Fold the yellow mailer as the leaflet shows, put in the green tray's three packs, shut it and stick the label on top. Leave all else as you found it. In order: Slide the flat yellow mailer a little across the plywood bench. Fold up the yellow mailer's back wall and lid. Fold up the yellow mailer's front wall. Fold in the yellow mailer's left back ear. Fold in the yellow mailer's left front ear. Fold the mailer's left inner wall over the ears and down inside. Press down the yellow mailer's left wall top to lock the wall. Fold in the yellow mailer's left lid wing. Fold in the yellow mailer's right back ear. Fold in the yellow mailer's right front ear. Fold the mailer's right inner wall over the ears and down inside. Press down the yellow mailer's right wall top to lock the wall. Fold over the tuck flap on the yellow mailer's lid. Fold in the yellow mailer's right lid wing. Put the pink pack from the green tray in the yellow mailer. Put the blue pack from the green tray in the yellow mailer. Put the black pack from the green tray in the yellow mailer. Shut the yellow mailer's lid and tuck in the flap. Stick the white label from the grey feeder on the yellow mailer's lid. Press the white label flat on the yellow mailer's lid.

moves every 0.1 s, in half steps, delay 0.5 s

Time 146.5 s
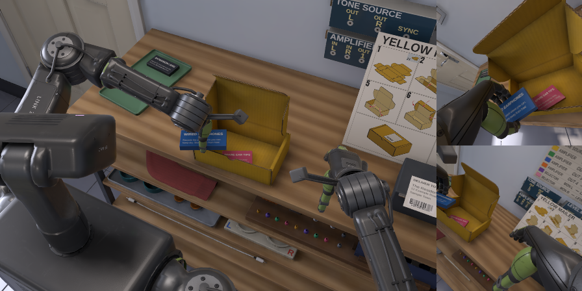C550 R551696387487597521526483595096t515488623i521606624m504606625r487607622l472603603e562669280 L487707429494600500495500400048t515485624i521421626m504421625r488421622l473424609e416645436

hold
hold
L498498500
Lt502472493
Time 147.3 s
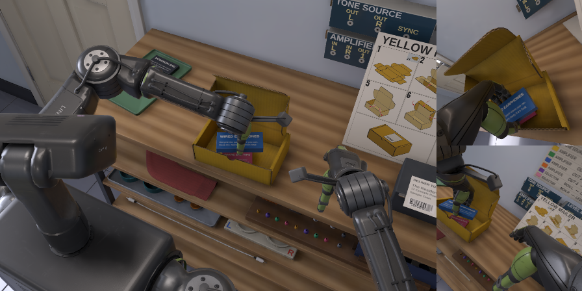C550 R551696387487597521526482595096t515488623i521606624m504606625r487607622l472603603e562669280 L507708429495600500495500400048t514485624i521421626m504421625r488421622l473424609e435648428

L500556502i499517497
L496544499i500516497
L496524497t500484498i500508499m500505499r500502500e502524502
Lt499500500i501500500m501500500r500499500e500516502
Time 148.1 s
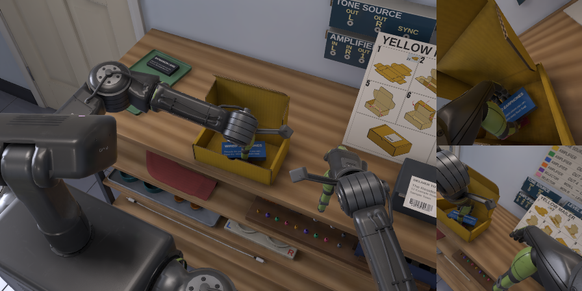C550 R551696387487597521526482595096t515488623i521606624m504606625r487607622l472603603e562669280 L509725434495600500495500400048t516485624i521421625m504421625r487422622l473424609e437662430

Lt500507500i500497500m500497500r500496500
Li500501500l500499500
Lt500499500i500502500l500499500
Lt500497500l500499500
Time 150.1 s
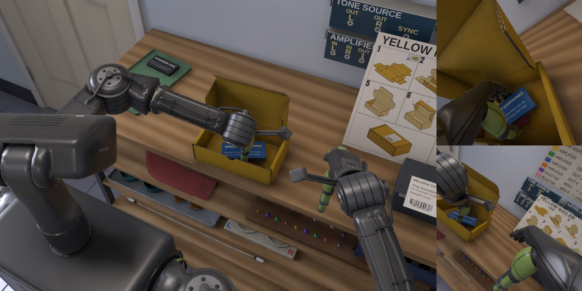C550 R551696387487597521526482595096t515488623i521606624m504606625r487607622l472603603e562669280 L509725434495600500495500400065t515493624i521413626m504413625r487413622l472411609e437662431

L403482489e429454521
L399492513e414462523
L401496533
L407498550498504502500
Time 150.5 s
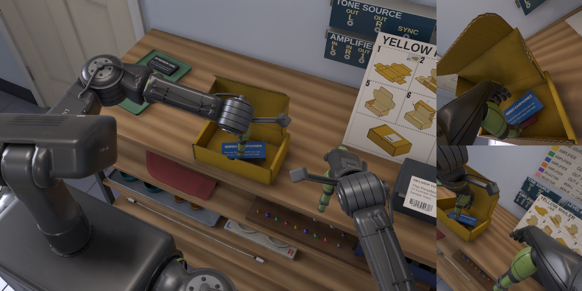C550 R551696387487597521526482595096t515488623i521606624m504606625r487607622l472603603e562669280 L504710430495600500495500400062t515491625i521414626m504414625r487414622l472411609e431654433

L417496564500508502500
L437496580500512502500
L459496593500518500500
L471498601500522500500
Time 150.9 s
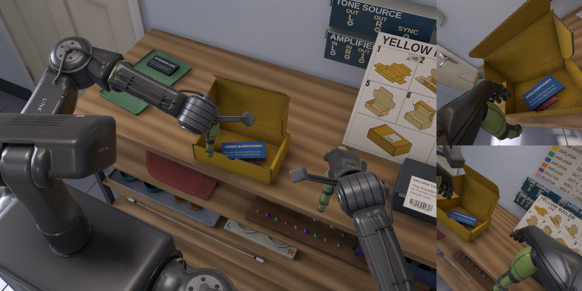C550 R551696387487597521526482595096t515488623i521606624m504606625r487607622l472603603e562669280 L486706429495600501495501400063t515492625i521415626m504414625r487414622l472411609e417647437

L472496603502524500500
L470496605502522498500
L470496603502522498500
L472496603502522500500
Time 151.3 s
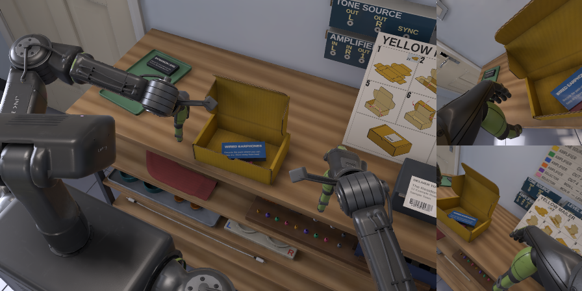C550 R551696387487597521526482595096t515488623i521606624m504606625r487607622l472603603e562669280 L469706444495600500489500401063t515492625i521415626m504414625r487414622l472411609e395649441

L472496603500522498500
L472496603500522498500e488508498
L472494603502522498500
L472494601502522498500
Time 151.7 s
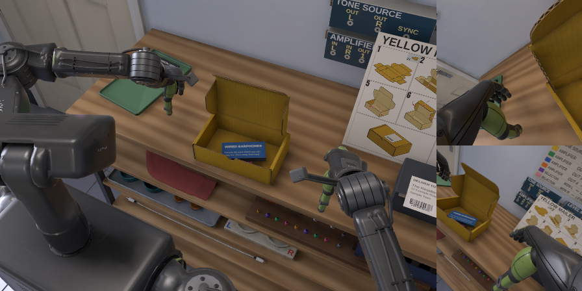C550 R551696387487597521526482595096t515488623i521606624m504606625r487607622l472603603e562669279 L463705467495600501472499404063t515492625i521415626m504414625r487414622l472411609e381653441

L472498601502522498500
L475504600502520498500
L478512594502516500500
L481524582502510500500
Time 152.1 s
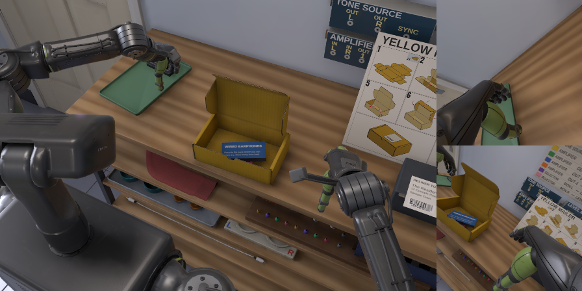C550 R551696387487597521526482595096t515488623i521606624m504606625r487607622l472603603e562669280 L457705490495600501456499410063t515492625i521415626m504414625r487414622l472411609e376657441

L485534567
L487534555
L494520529
L499506506
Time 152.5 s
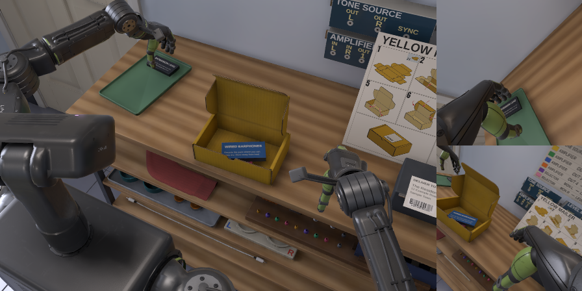C550 R551696387487597521526482595096t515488623i521606624m504606625r487607622l472603603e562669280 L451705512496600502442499419063t515492625i521415626m504414625r487414622l472411609e381661442

hold
hold
hold
hold
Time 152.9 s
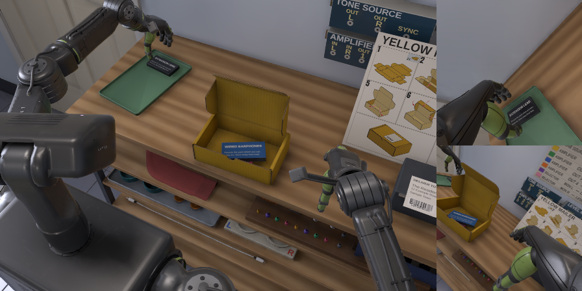C550 R551696387487597521526483595096t515488623i521606624m504606625r487607622l472603603e562669279 L447712528496600503438499422063t515492625i521415626m504414625r487414622l472411609e396666444

L502500498
hold
hold
L499504496
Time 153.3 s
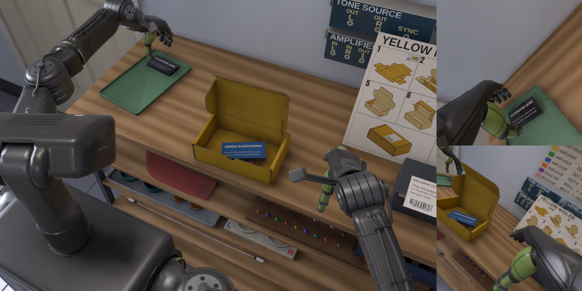C550 R551696387487597521526482595096t515488623i521606624m504606625r487607622l472603603e562669279 L447713529496600503438500422063t515492625i521415626m504414625r487414622l472411609e397667444

L499538494500498500500
L499574494
L498572498
L498548500
L498522498
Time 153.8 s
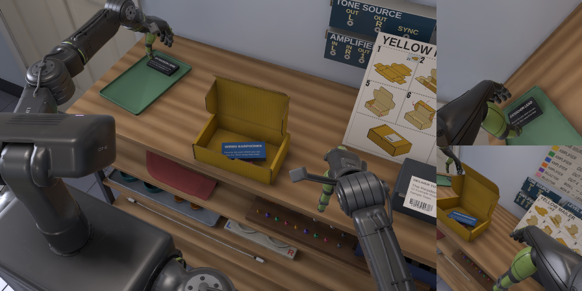C550 R551696387487597521526483595096t515488623i521606624m504606625r487607622l472603603e562669279 L448713529496600503438500422063t515492625i521415626m504414625r487414622l472411609e398667444

hold
hold
Li500499500
Lt501494500i500505500m500506500r500506500l500506500
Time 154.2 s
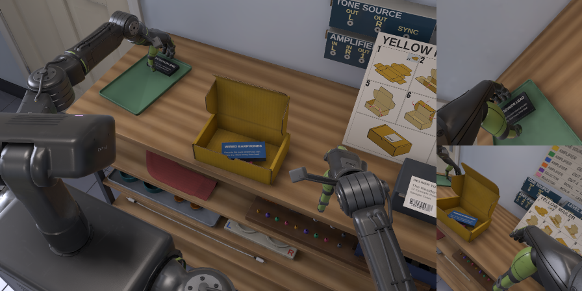C550 R551696387487597521526483595096t515488623i521606624m504606625r487607622l472603603e562669279 L448726529495600503439499421063t515492625i521415626m504414625r487414622l472411609e396673444

L498504500t501488500i500512500m500512500r500512500l500512500
L498500500m500512500r500512500l500511500
Lt500489500i500506500m500505500r500505500l500504500
Lt500501500r500505500l500505500
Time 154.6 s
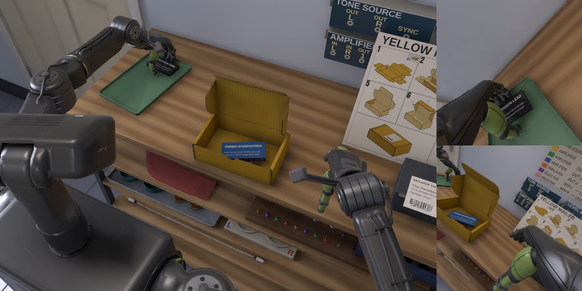C550 R551696387487597521526482595096t515488623i521606624m504606625r487607622l472603603e562669280 L448728528496600503439500421062t514492624i521415625m504414625r487414622l472411609e397675444

Lt501486498i500507499m500504499r500502499
Lt502472493i500515497m500508497r500504499
Lt503461488i500520495m500511496r500505499
Lt503463489
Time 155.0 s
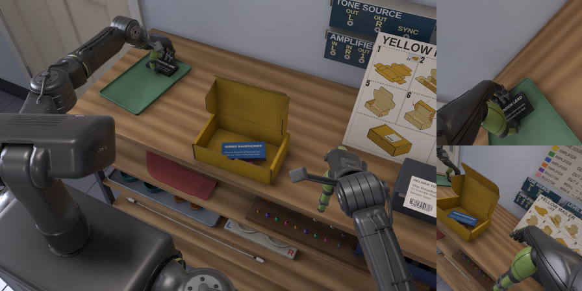C550 R551696387487597521526483595096t515488623i521606624m504606625r487607622l472603603e562669280 L448728529496600503439500421047t515486625i521423626m504424626r487425622l472423609e397675444

Lt502462488i500522495m500513497l500503500
Lr501506499
Lt502465489
Lt501469491i499519496m500512497r501505499
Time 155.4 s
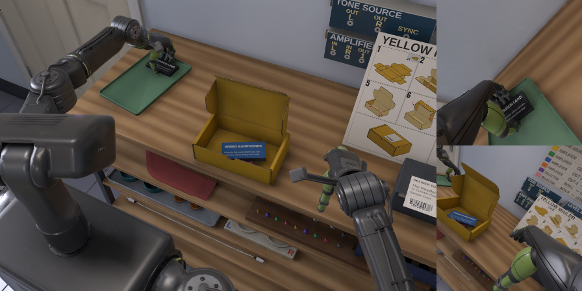C550 R551696387487597521526483595096t515488623i521606624m504606625r487607622l472603603e562669280 L448728529496600503439500421044t516484624i521424625m504425625r487426622l472427609e397675444

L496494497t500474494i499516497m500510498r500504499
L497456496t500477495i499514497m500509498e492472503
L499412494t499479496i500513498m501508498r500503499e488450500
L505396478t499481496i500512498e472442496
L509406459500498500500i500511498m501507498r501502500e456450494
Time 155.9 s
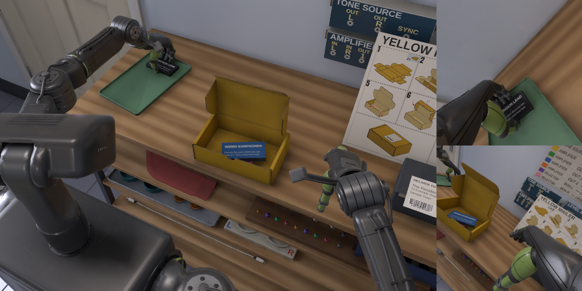C550 R551696387487597521526482595096t515488623i521606624m504606625r487607622l472603603e562669279 L448728529496600503439500421043t516483624i521425625m504425625r488426622l472430609e397675444

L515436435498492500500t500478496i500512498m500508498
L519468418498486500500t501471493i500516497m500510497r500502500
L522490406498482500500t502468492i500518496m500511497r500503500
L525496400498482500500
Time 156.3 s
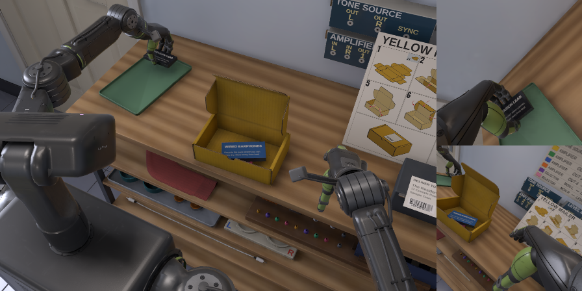C550 R551696387487597521526483595096t515488623i521606624m504606625r487607622l472603603e562669279 L448716528496600503439500421044t515484624i521425625m504425626r487426621l472430609e395669444

L526500398498480500500t502469492i499517496
L526502398498480500500t502470492r500503499e489482494
L526500396498480500500t501471493i499516497m500510497e499478496
L526502396498480500500t501473494e508484499
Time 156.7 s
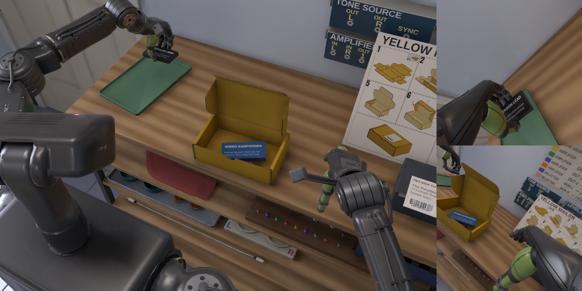C550 R551696387487597521526483595096t515488623i521606624m504606625r487607622l472603603e562669279 L452704510495600503447500415044t515484624i521425625m504425626r488427622l472430609e380659442

L526502396498480500500i500515497r500501500e520484501
L526500396498480502500t501475494
L528500397498480502500t501476495i500514497m500509497r500500501
L528500397498480500500t501477495
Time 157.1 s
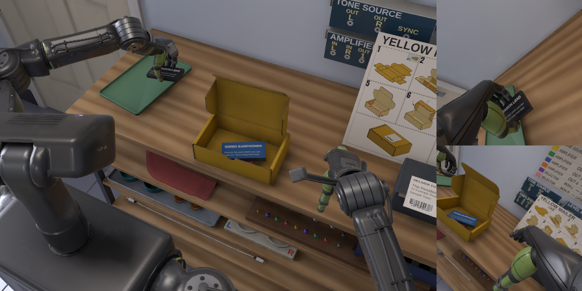C550 R551696387487597521526483595096t515488623i521606624m504606625r487607622l472603603e562669279 L457705490495600502458500409043t515483624i520425625m504425626r487428621l472430609e376656441

L526500396498480500500
L528500397498480502500e568482501
L535502402498482502500t501475494m501510497r500501500e583480497
L545502407498484502500t501474494i500515497e594486492
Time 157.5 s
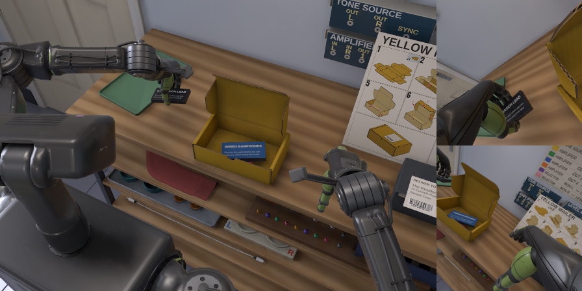C550 R551696387487597521526483595096t515488623i521606624m504606625r487607622l472603603e562669280 L463705465495600502475500403044t515484624i521425626m504425626r487429621l472430609e382652441

L564502426498490502500e603492485
L584504447t502473494i500516497r500502500e606500480
L592504460e602504473
L595506466e597504466
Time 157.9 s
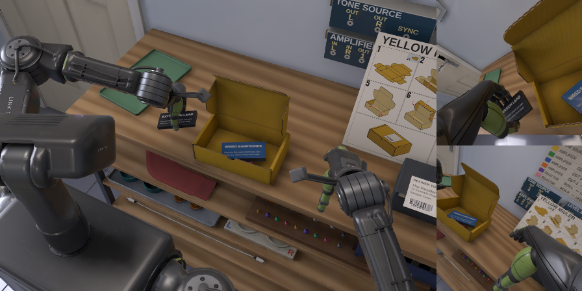C550 R551696387487597521526482595096t515488623i521606624m504606625r487607622l472603603e562669280 L469705443495600501490501401044t515484624i521425625m504425626r487429622l472430609e396648441

L597508487
L593510510500500498500
L560506516
hold
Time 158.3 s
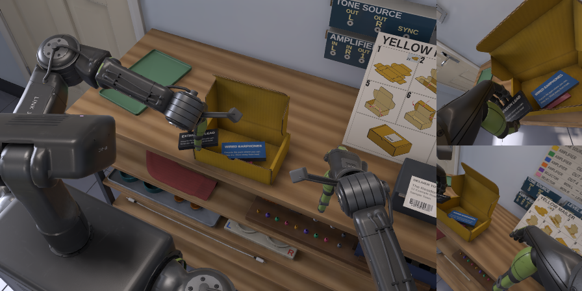C550 R551696387487597521526483595096t515488623i521606624m504606625r487607622l472603603e562669280 L487706429494600500495500400044t515484624i521425626m505425626r487429622l472430609e419648436

L498498502
hold
hold
Lt501474494i499515497
